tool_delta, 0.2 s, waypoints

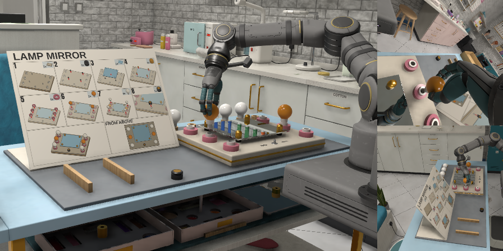R 71 265 1255, 0 100 0, -43 0 -90, 37, tips 13 14 104, 20 63 106, 5 63 105. Base. Camera 1234, 1 24 97, 100 -4 0

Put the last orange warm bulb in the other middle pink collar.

R500500502500500499485t501516497i499491498m500492498 B500500500
